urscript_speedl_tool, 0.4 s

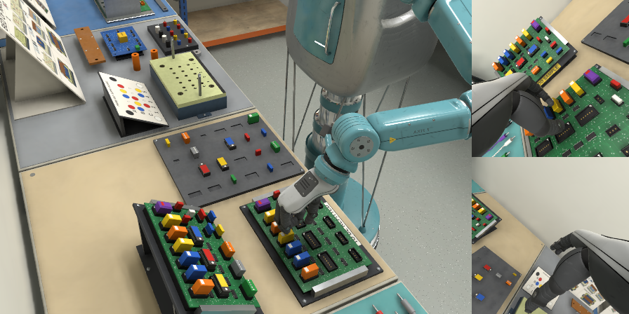R -61 387 936, 0 100 0, -91 0 -42, 96, tips 15 -12 123, 21 106 124, 4 106 125. L 131 720 604, 10 99 5, 90 -11 42, 20, tips 15 -22 124, 15 -70 125, 6 -44 74. Base. Camera 780, 1 67 74, 100 -1 0

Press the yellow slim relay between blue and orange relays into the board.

speedl(in_tool([0.000, 0.000, 0.000, 0.00, 0.00, 0.00]), a=5) # right
rq_move(0) # right
set_thumb([0.000, 0.000, 0.000]) # right
set_index([0.000, 0.000, 0.000]) # right
set_middle([0.000, 0.000, 0.000]) # right
speedl(in_tool([-0.012, -0.001, 0.045, 0.14, -0.01, 0.00]), a=5) # left
rq_move(198) # left
set_thumb([0.000, 0.000, 0.000]) # left
set_index([0.001, -0.007, 0.002]) # left
set_middle([0.000, 0.000, 0.000]) # left
set_base([0.000, 0.000, 0.000])
